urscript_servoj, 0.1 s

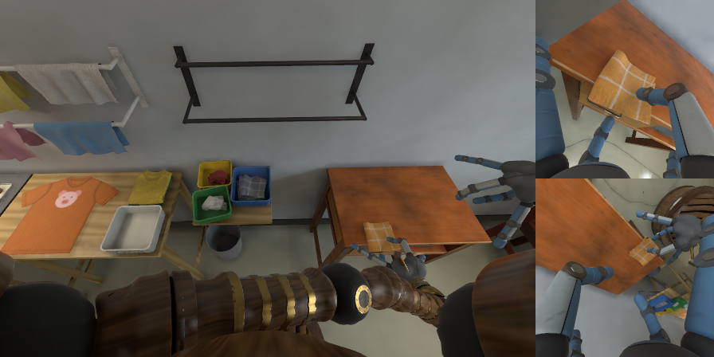R joints 100 107 -116 101 128 -59 -108, 445 -664 267, 14 34 -93, -1 94 34, 60, tips 0 -40 179, 146 0 158, 0 40 179, -146 0 157. L joints -73 64 -117 26 -131 79 113, 365 -491 -8, 81 1 -59, 58 -20 79, 63, tips 0 41 179, 145 0 158, 0 -42 179, -146 0 158. Torso joints 406. Base. Head 0 54. Camera 105 -8 860, 58 0 -82, 0 -100 -1
servoj([1.7486, 1.8666, -2.0198, 1.7646, 2.2294, -1.0228, -1.8816]) # right
rq_move(177) # right
set_thumb([0.000, -0.040, 0.179]) # right
set_index([0.146, 0.000, 0.158]) # right
set_middle([0.000, 0.040, 0.179]) # right
set_ring([-0.146, 0.000, 0.157]) # right
servoj([-1.2718, 1.1174, -2.0503, 0.4505, -2.2904, 1.3702, 1.9765]) # left
rq_move(172) # left
set_thumb([0.000, 0.041, 0.179]) # left
set_index([0.145, 0.000, 0.158]) # left
set_middle([0.000, -0.042, 0.179]) # left
set_ring([-0.146, 0.000, 0.158]) # left
set_torso([0.406])
set_base([0.000, 0.000, 0.0000])
set_head([-0.0017, 0.9512])

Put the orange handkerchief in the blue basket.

rq_move(176) # right
servoj([-1.2703, 1.1111, -2.0511, 0.4212, -2.2914, 1.3454, 1.9602]) # left
rq_move(173) # left
set_index([0.146, 0.000, 0.158]) # left
